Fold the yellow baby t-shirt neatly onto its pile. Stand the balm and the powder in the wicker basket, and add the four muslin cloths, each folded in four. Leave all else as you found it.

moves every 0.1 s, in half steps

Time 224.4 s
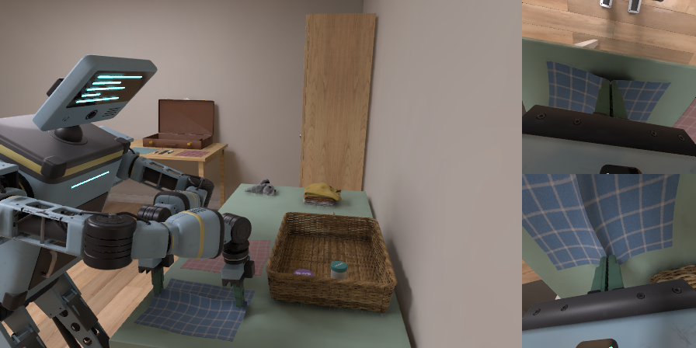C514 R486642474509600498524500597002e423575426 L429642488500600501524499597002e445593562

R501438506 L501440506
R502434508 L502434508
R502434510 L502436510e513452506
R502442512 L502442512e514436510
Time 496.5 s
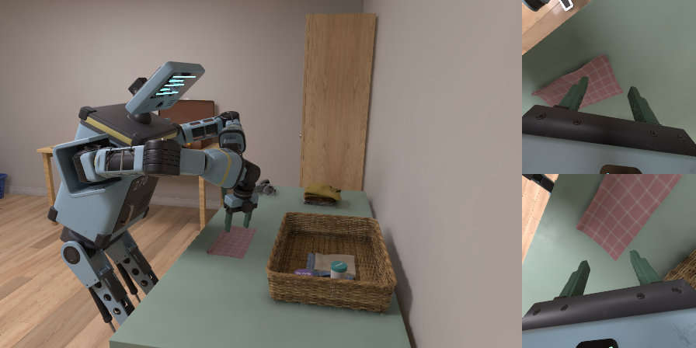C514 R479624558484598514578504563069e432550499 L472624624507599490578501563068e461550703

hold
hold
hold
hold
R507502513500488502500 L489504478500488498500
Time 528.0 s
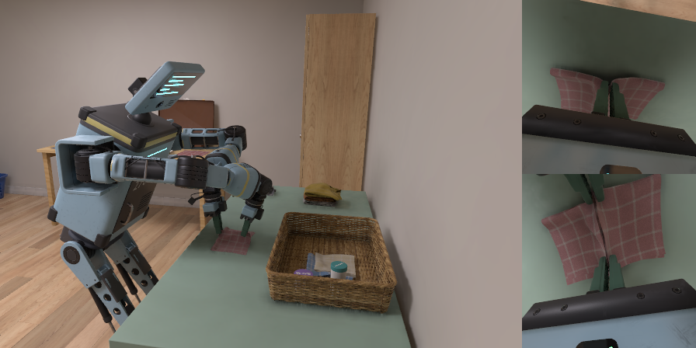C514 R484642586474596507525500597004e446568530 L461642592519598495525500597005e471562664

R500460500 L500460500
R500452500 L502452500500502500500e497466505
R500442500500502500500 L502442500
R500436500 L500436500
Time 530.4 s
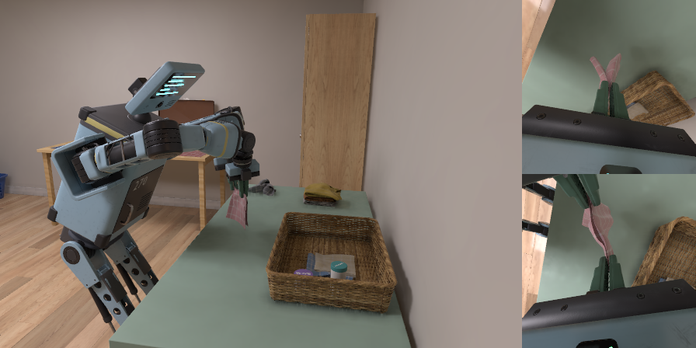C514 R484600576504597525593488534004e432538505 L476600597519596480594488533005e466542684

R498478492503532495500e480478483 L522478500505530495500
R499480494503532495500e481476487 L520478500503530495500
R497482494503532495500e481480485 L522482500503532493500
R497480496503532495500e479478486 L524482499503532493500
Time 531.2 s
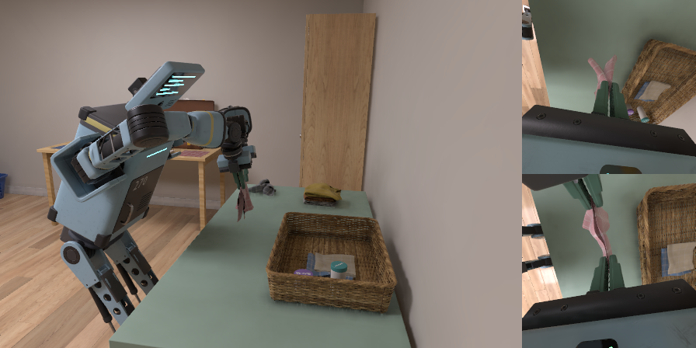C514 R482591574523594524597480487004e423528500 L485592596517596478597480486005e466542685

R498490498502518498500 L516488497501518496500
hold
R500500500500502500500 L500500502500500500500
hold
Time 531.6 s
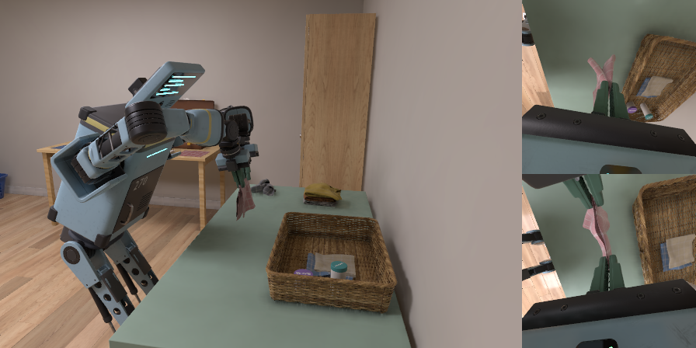C514 R482590574525594523596479481004e422526500 L487591596516596477596479481005e466542684

hold
hold
hold
hold
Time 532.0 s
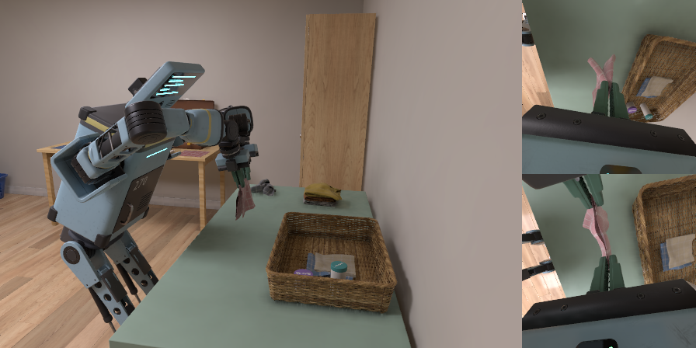C514 R482590574525594523596479481004e422526500 L487591596516596477596479481005e466542684

hold
hold
hold
hold
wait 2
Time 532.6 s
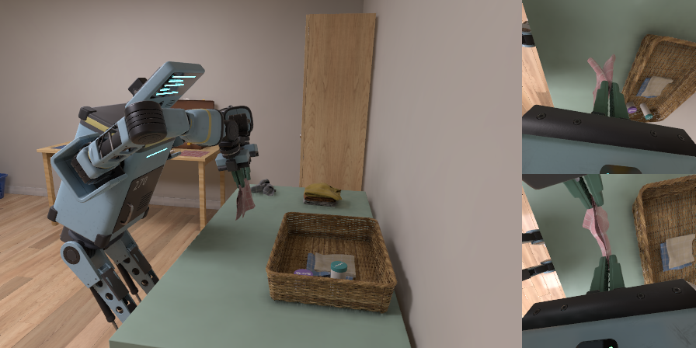C514 R482590574525594523596479481004e422526500 L487591596516596477596479481005e466542684

B505500500
B517500500
B532500500
B545499500
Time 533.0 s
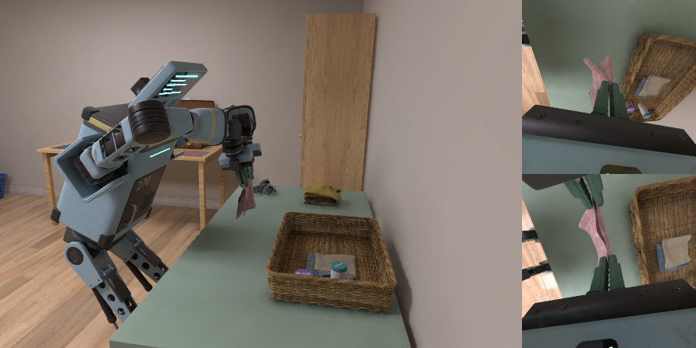C514 R487590573526594523596478481004e428526499 L492590595517596477596478481005e472542683

L512506498 B554499499
B559499499
B560500499
B556500500
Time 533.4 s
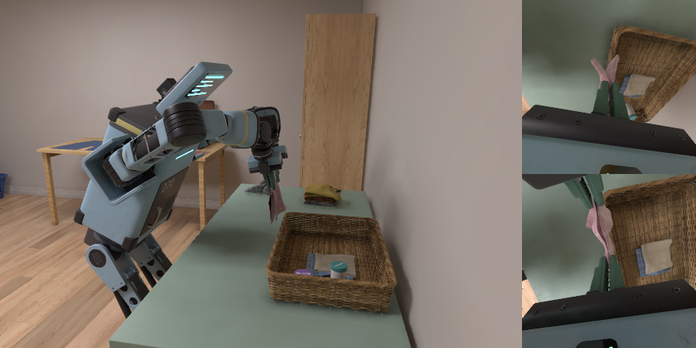C514 R513590567525594523596479481004e452526494 L517591590516596477596479481005e496542678

B549500500
B537499500
B523499500
B509500500
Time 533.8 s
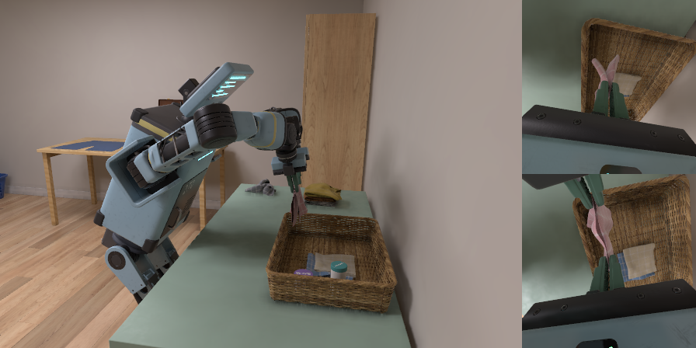C514 R530591564525594523596480481004e469526490 L535591586516596477596480481005e513542674

hold
hold
hold
hold
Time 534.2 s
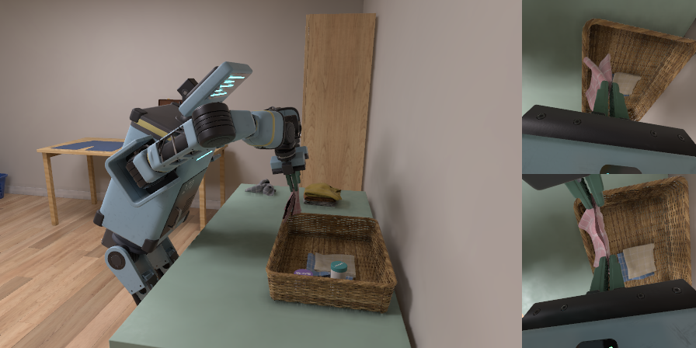C514 R529590564525594523596479481004e469526490 L533591586516596477596479481005e513542674

hold
hold
hold
hold
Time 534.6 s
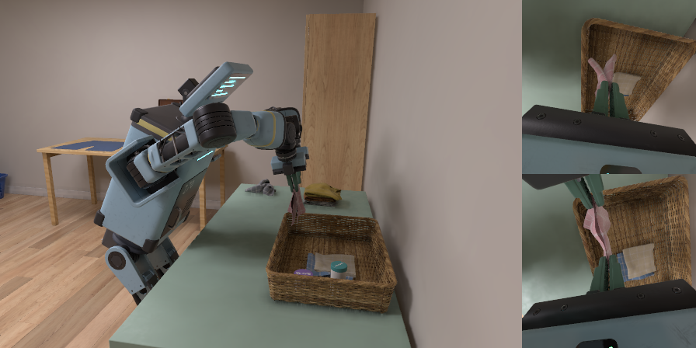C514 R529590564525594523596479481004e469526490 L534591586516596477596479481005e513542674

hold
hold
hold
hold
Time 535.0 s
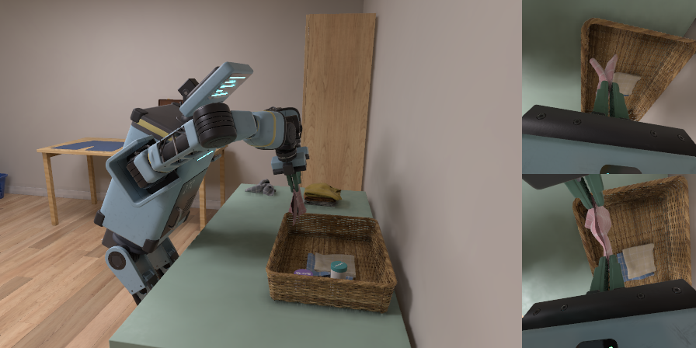C514 R529590564525594523596479481004e469526490 L534591586516596477596479481005e513542674

hold
R525500501500500498500 L525500501500500498500
R550502504 L550502504
R560504506499500496500 L560504504499500496500
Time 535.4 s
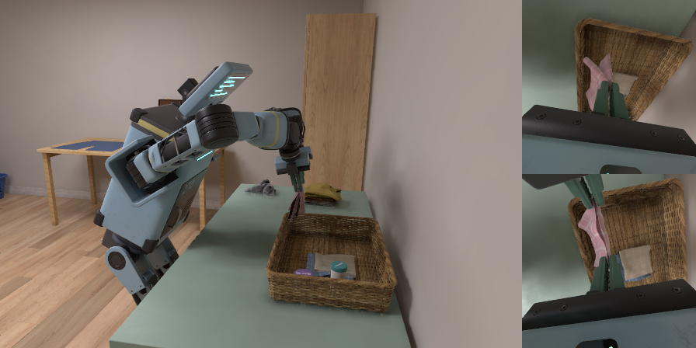C514 R534590564526594523596478481004e471527493 L539591587517596477596478481005e514543674

R560504504 L560504504
R557502501499500496500 L558502503499500496500
R557504501499500494500 L557502501499500496500e504504489
R557506499 L557504499499500494500
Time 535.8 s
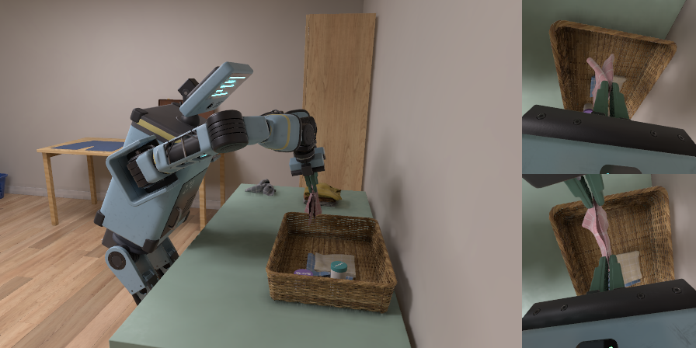C514 R547591565528593522595476482004e477531498 L551592587519595476595476481005e515545672

R556506497499500496500 L556508497
R556506495501502496500 L556510495499500496500
R556506493501502494500 L555506491499500494500
R555508491499500494500 L553508489499500494500
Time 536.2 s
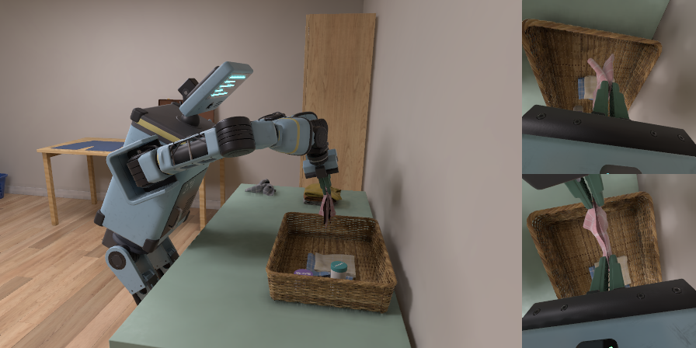C514 R559592564531592522594473481004e482536503 L563593587522594476594473481005e516548667

R555512489498500492500 L555512489499498494500
R555518489498500492500 L555516489498500492500e504510471
R557522489498500492500e518522529 L555520489498500492500e504510469
R555526489498500492500 L555524489498500492500
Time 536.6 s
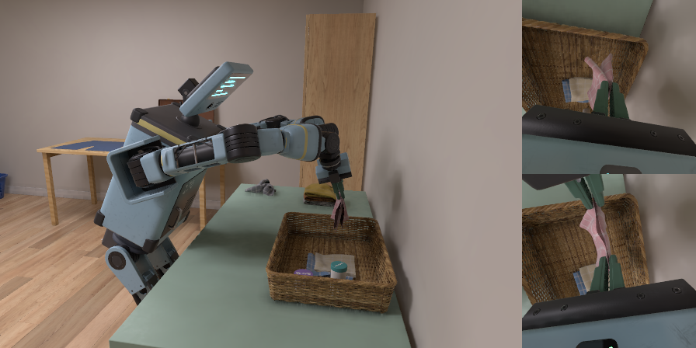C514 R571596562535591521593469482004e486541509 L575597584526593475593469481005e517551661

R555526489498500492500 L555528487498500492500
R555532489498500492500 L555532487498500492500
R555534491498500492500 L555534487498500492500
R555536491498500492500 L555536489498500492500
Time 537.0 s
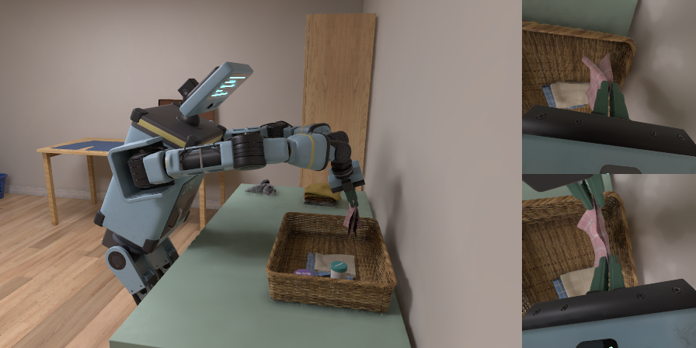C514 R582603559539590520592464482004e490549516 L587603582531592474591464481005e517556652

R551534490498502492500 L551536490499500494500
R533522493 L531522494499498496500
R512506498500500498500 L511506496
L500498500500500498500
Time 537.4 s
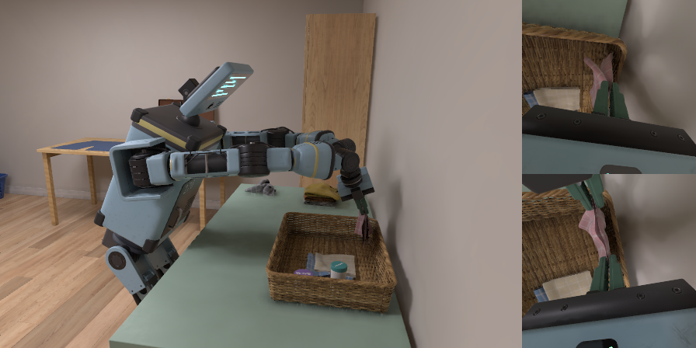C514 R590608558542589520590461482004e493556523 L594608580534591474591461482005e517561644

hold
hold
hold
hold
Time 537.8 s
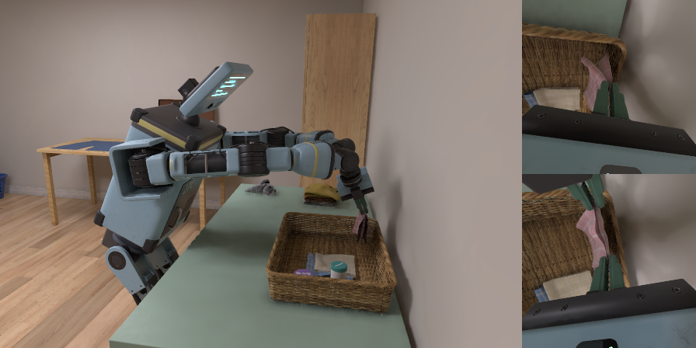C514 R589608558542589520590461482004e493556523 L594608581534590474590461482005e517561645

L500500500
hold
hold
hold
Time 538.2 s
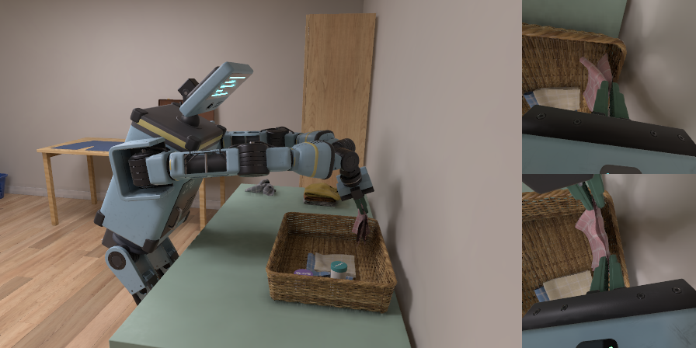C514 R589608558542589520590461482004e493556523 L594608581534590474590461482005e517561645

hold
hold
hold
hold
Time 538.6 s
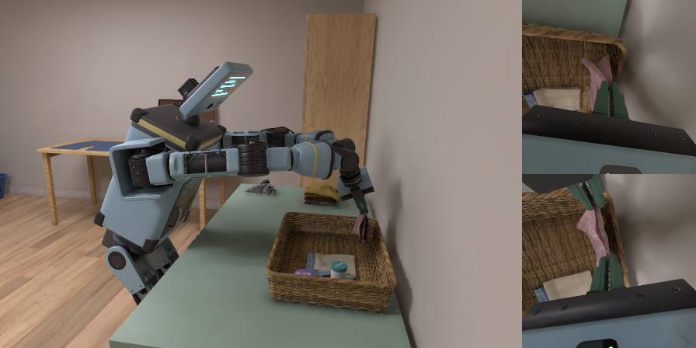C514 R589608558542589520590461482004e493556523 L594608581534590474590461482005e517561645

hold
hold
hold
hold
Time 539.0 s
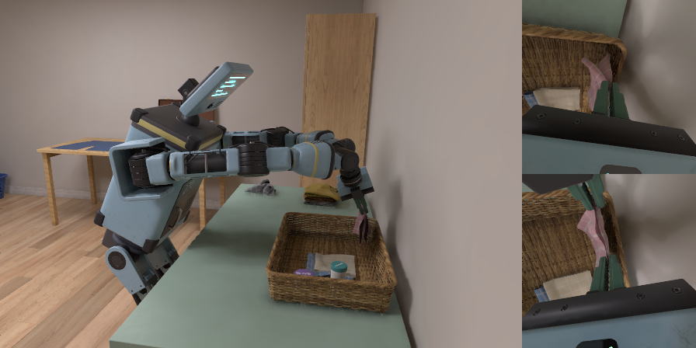C514 R589608558542589520590461482004e493556523 L594608581534590474590461482005e517561645

hold
hold
hold
hold
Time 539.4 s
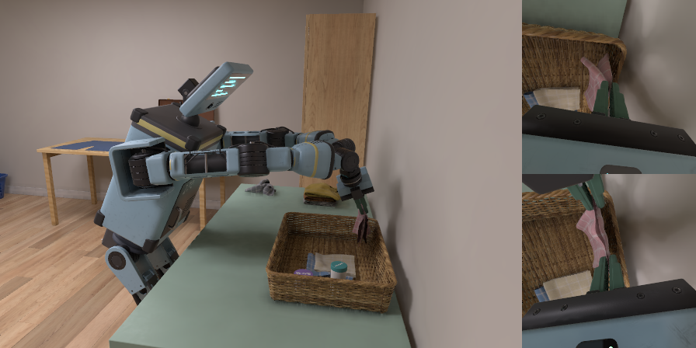C514 R589608558542589520590461482004e493556523 L594608581534590474590461482005e517561645

hold
hold
hold
hold
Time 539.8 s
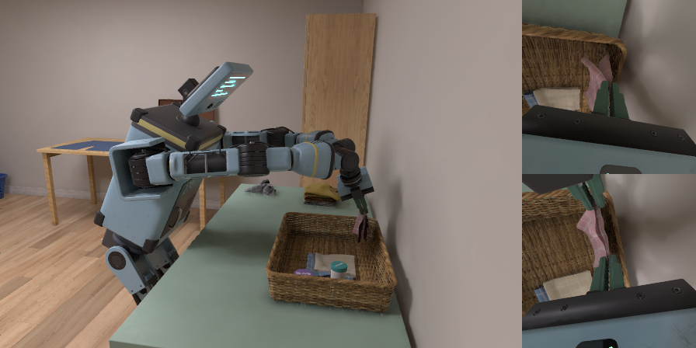C514 R589608558542589520590461482004e493556523 L594608581534590474590461482005e517561645

hold
hold
hold
hold
R509512502500500498500 L507512503500500498500
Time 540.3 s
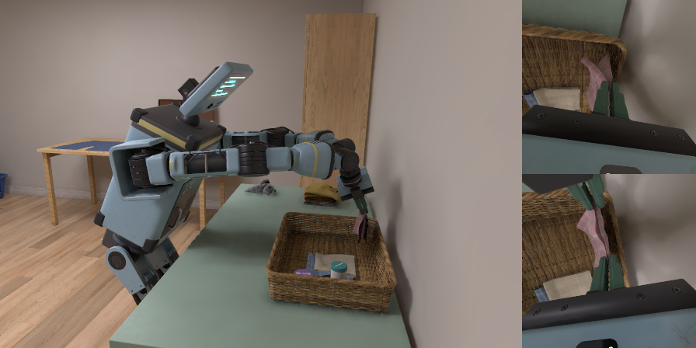C514 R589608558542589520590461482004e493556523 L594608581534590474590461482005e517561645

R513524506501500496500 L513524506501498496500
R514530507 L516530507
R513528504501500496500 L511526504502498498500
R509528504 L507528503503498495500
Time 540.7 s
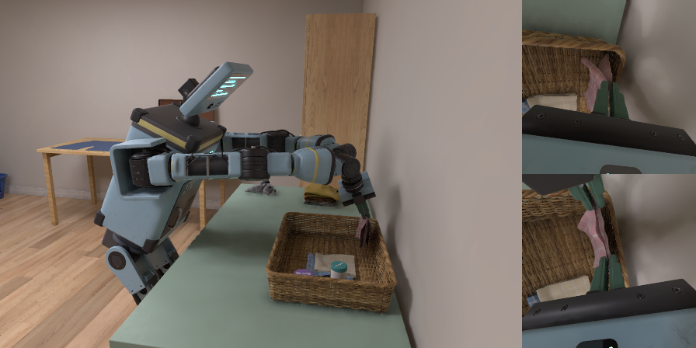C514 R592613559544587521589459482004e493560527 L597614582536590475590459483005e517564644

R504528501501500496500 L502528502
R500528502 L498528502502498498500
R496530499504498499500 L496530503504498497500e502504502
R492528502 L494528501504498499500
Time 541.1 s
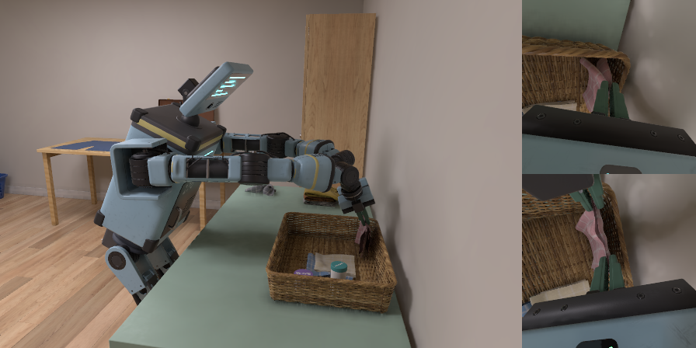C514 R592619560545586522589458482004e493564525 L597620582539590478589457483005e517566644

R490522502504498499500 L490522502504498499500
R486518503504498499500 L484518503
R482514504504498501500 L482512504504500501500
R478508504 L478508502
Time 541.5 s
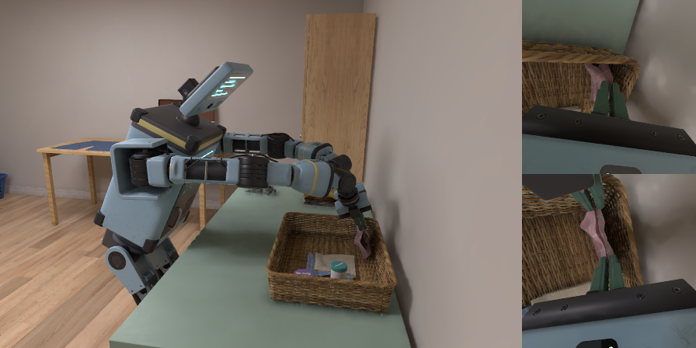C514 R589623560545586525589458482004e493564520 L594624583539590481589458483005e517566646

R475506505502500502500 L474506503503500504500
R468506504503500504500 L471506508503498504500
R465506507505498503500 L467506507
R461504508 L461504510502500502500
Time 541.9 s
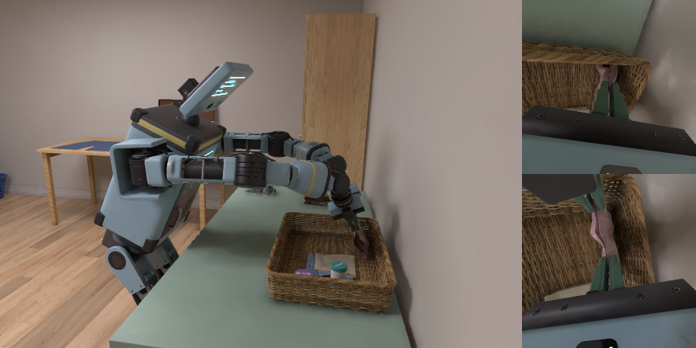C514 R583625562544586527590460482004e491562513 L588625584538591482590460483005e518565652

R463502507502500502500 L461502510502500502500
R475500505 L475500505
hold
L500502498500500502500
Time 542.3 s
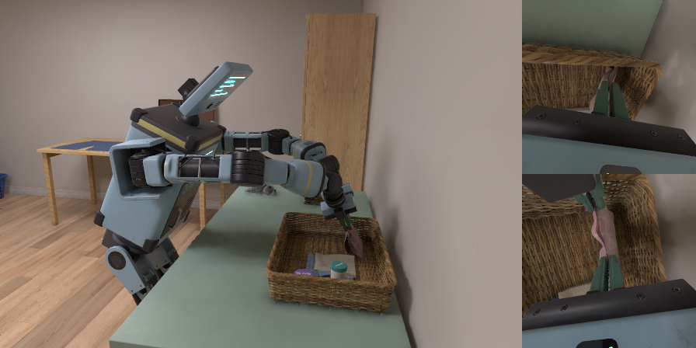C514 R578625563543586528590461482004e489559508 L582625585537591483590460482005e518564656

hold
L500500500
hold
hold
hold
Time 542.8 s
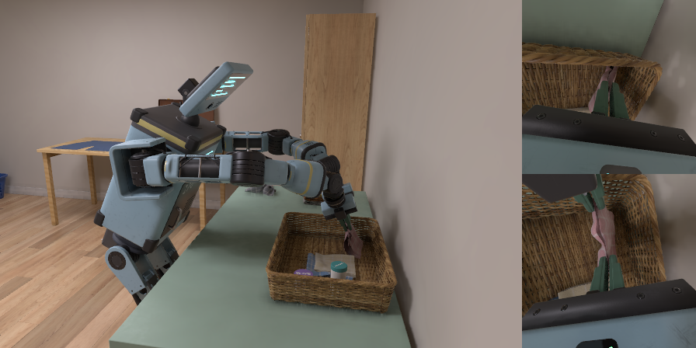C514 R578625563543586528590461482004e489559509 L582626585537592484590461482005e518564656

R486502503e497488495 L486502503e502490508
R472504504502498502500e493480485 L473502505502500502500
R466504505e492484481 L467504507
R468506504 L467506507502500502500
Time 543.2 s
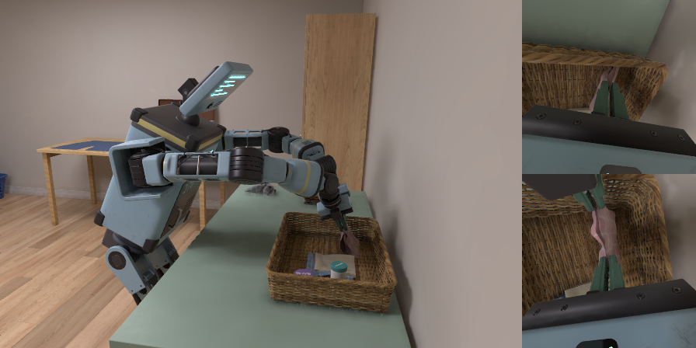C514 R573625563542586529591462482004e488556506 L578626586536592484590461482005e518562658

R471510506500500502500 L469510508
R471510506502498502500 L471508508502498502500
R471512506503498504500 L473512507
R473512505501500504500 L472514504503500504500
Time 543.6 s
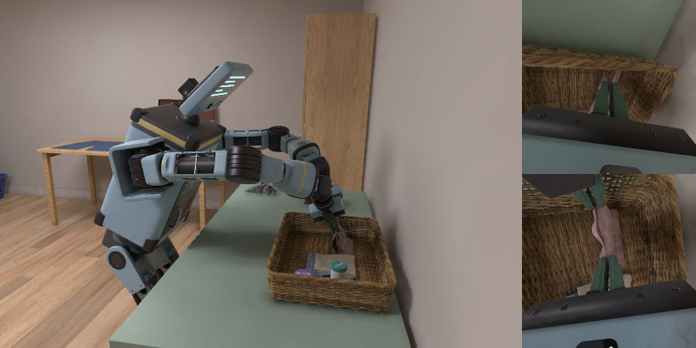C514 R567628564541586531591463482004e487555503 L572628587536592486591462483005e518562662

R475516507 L474516503
R476518505500500502500 L476518505503500504500
R476522503501500504500 L477522507503500504500
R478520502501500504500 L478520504503500504500
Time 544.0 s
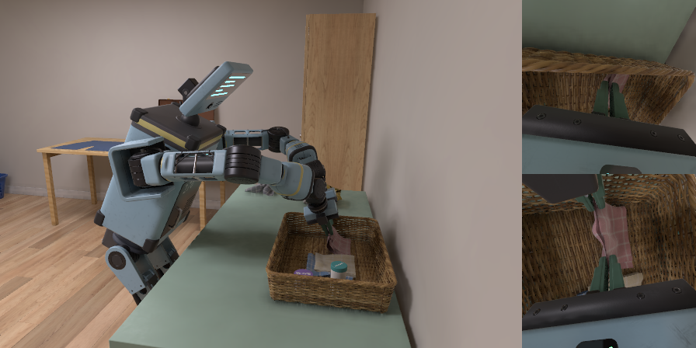C514 R562631565539587531592465482004e486554501 L566632588533594488592465482005e518563663

R486514503 L486512503
L496504501
hold
hold
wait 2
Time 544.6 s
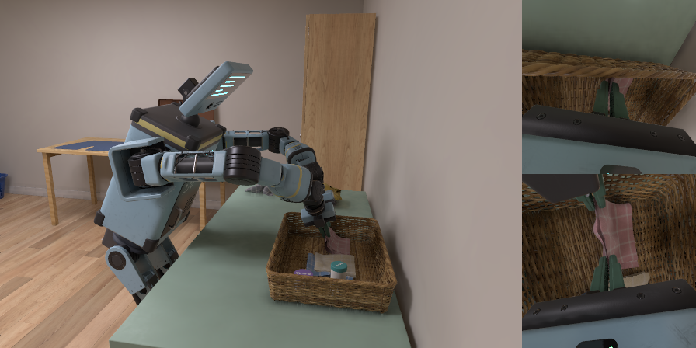C514 R560633566538587531592466482004e486555501 L565634588532594488592466481005e518563663

L498500500
L498500498
hold
hold
hold
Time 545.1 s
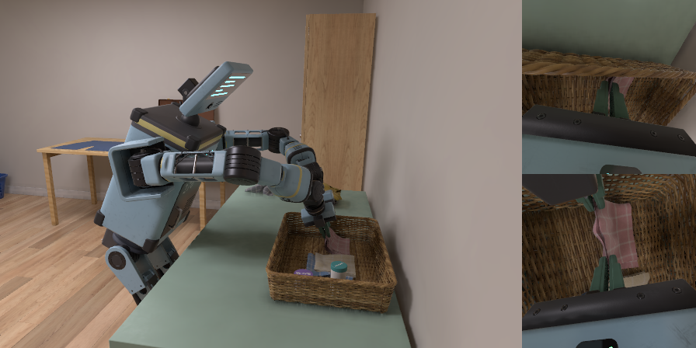C514 R560633566538587531592466482004e486555501 L564634588532594488592466481005e518563663

R490510502500500502500 L490512502500500502500
R480522504501502504500 L481524506501498504500
R476530505501502504500 L475532507501498504500e501508504
R475530505501500504500 L476530505499500504500
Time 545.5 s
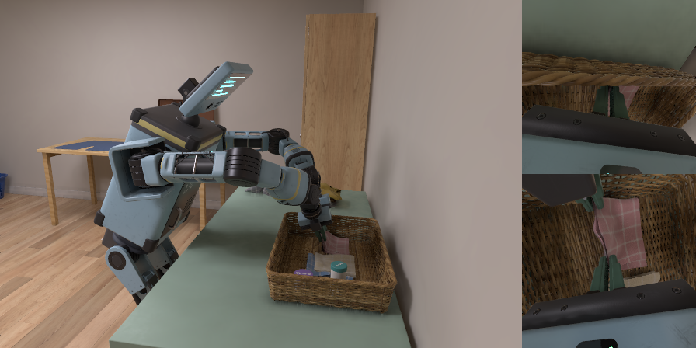C514 R556638567536588531593468482004e486556501 L560639589530595489593468482005e518565664

R475530505501500506500 L476528505499500506500
R476526505e503504504 L479526506
R486518503e500500502 L486516503
R496504503502500502500 L494506501500500502500
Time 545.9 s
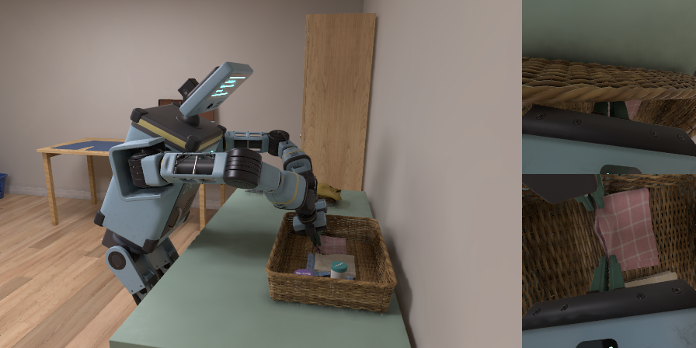C514 R552642568534589531594470482004e486557501 L557643590528595489594470482005e518567665

hold
R500500500500500500500
hold
hold
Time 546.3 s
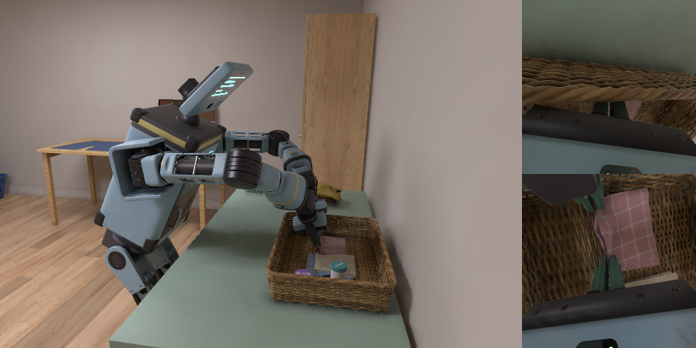C514 R552642568534589532594471481004e486557501 L557643590527596489594471482005e518567665

hold
hold
R500500498500500502510 L500500500500500502508
R498500498501500504522 L498498500501502504521
R498500498501500506500
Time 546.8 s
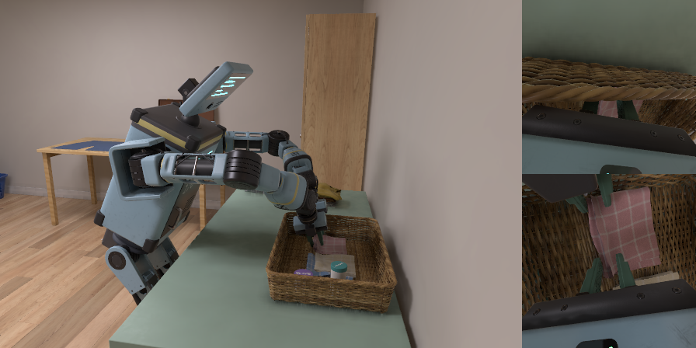C514 R552642567532589532594473481026e486557500 L556643590526596489594473481026e518567665

R496498501501500506500 L496496501503502504500
R490496502501500506500 L490496502504500507500
R482496504502500508500 L482496504502500510500
R475494505502500510500 L475496505502500510500
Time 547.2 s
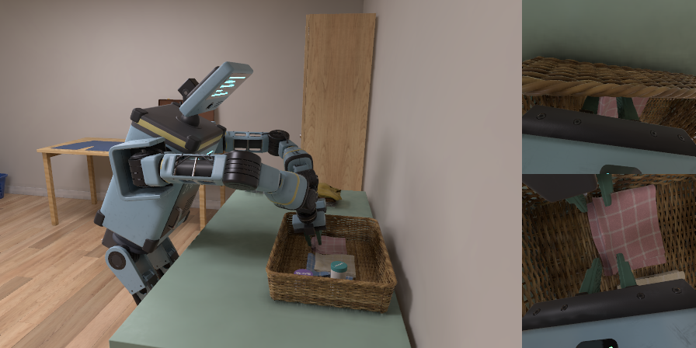C514 R549642568527590533596478481026e486558500 L554642591520597491596478481026e518567665

R471494508502500512500 L471494506502500510500
R471492506502500512500 L471492506502500512500
R475486505502500510500 L475486507502500510500
R484466503499500506500 L484466503499500506500
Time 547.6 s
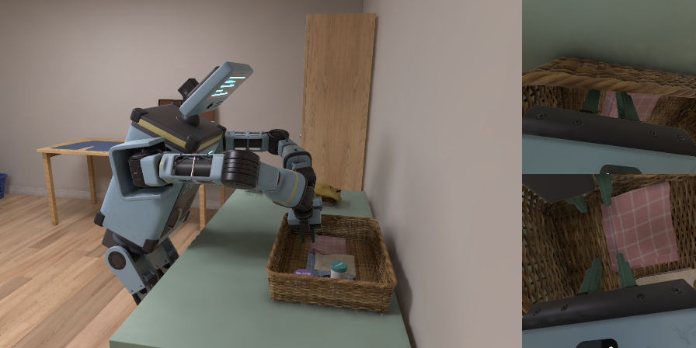C514 R543639569520592534597486481026e485557498 L548639592513599492597485480026e518566666

R490444502496500503500 L492444502496500503500e498468513
R494424501496502503500e490448500 L494424501e497458515
R492414502494502501500 L493416504496500501500e494458522
R488416502493500497500 L488416502494502499500e493460524
